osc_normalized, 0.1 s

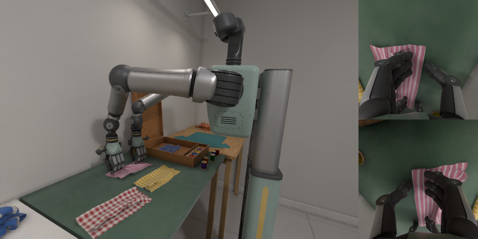R 556 -53 19, -2 1 -100, -96 27 2, 26, tips 0 -22 145, 23 21 147, 0 21 147, -23 22 147. L 600 103 19, -4 1 -100, 98 -19 -4, 25, tips 0 22 145, 23 -20 146, 0 -21 146, -23 -20 147. Base. Camera 39 819 437, 29 -94 -16, -95 -30 5

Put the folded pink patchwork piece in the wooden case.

[0.000, -0.003, -0.002, 0.000, 0.000, 0.000, 0.75, 0.000, 0.000, 0.000, 0.000, -0.007, 0.000, 0.000, -0.006, 0.000, 0.000, -0.009, -0.001, 0.000, 0.000, 0.000, 0.000, 0.000, 0.000, 0.72, 0.000, 0.000, 0.000, 0.000, 0.000, 0.000, 0.000, 0.000, 0.000, 0.000, 0.000, 0.000, 0.000, 0.000, 0.000]
